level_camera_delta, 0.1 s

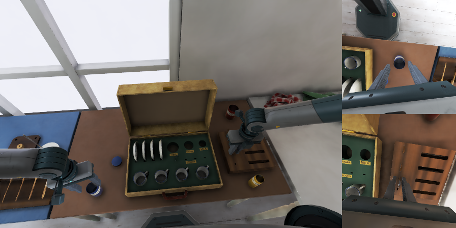R 300 728 328, 0 100 0, 100 0 9, 20. L -331 699 167, 0 100 0, -94 0 -34, 64. Base. Head -5 53. Camera 802, 0 80 60, 100 0 0

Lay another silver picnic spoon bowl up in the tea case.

R500500500501500500480 L500500500500500500500 B500500500
